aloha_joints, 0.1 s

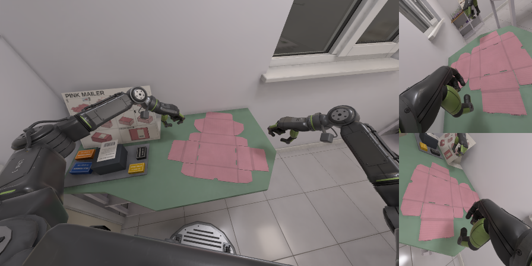R joints 45 50 -34 84 92 -74 -46, 527 -277 934, 3 11 -99, 48 87 11, 14, tips 17 26 106, 17 66 107, 6 44 74, -10 41 66, -21 39 59. L joints 67 49 -70 80 106 -57 -46, 550 202 924, 2 -11 -99, -42 90 -11, 13, tips 17 -27 106, 18 -66 107, 6 -44 74, -10 -41 66, -21 -39 59. Torso joints 438. Base. Head 9 49. Camera 101 11 1405, 65 10 -75, 15 -99 0
[1.172, 0.859, -1.230, 1.397, 1.849, -0.990, -0.798, 0.14, 0.017, -0.027, 0.106, 0.018, -0.066, 0.107, 0.006, -0.044, 0.074, -0.010, -0.041, 0.066, -0.021, -0.039, 0.059, 0.785, 0.879, -0.586, 1.459, 1.604, -1.285, -0.803, 0.14, 0.017, 0.026, 0.106, 0.017, 0.066, 0.107, 0.006, 0.044, 0.074, -0.010, 0.041, 0.066, -0.021, 0.039, 0.059, 0.438, 0.000, 0.000, 0.000, 0.149, 0.849]

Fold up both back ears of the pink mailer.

[1.145, 0.773, -1.212, 1.276, 1.894, -1.039, -0.966, 0.14, 0.017, -0.026, 0.106, 0.017, -0.068, 0.108, 0.006, -0.044, 0.074, -0.010, -0.041, 0.066, -0.021, -0.039, 0.059, 0.843, 0.756, -0.631, 1.300, 1.604, -1.332, -0.977, 0.15, 0.017, 0.026, 0.107, 0.017, 0.067, 0.108, 0.006, 0.044, 0.074, -0.010, 0.041, 0.066, -0.021, 0.039, 0.060, 0.438, 0.000, 0.000, 0.000, 0.147, 0.849]
